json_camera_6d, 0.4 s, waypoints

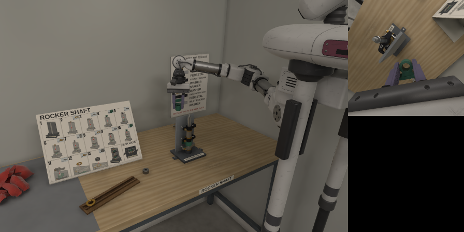R 22 -49 1235, -1 97 23, -100 -3 8, 32. Base. Camera 654, 1 -93 -38
{"arm": {"position": [0.022, -0.049, 1.235], "rotation": [-0.082, 0.231, -0.969, -0.996, -0.033, 0.077], "gripper": 0.032}, "base": [0.000, 0.000, 0.000]}

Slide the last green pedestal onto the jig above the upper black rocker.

{"arm": {"position": [0.050, -0.053, 1.188], "rotation": [0.372, 0.152, -0.916, -0.925, 0.142, -0.353], "gripper": 0.024}, "base": [0.000, 0.000, 0.000]}
